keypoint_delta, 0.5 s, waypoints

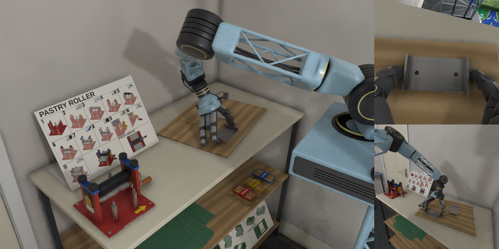R 154 825 1294, 48 83 -29, -51 0 -86, 126, tips 0 -75 176, 30 125 156, 0 74 178, -30 124 157. Camera 1707, 0 52 85, 100 1 0

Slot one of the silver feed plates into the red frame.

R500503499493500491505500510t500505500i500500501m500493500r500500499
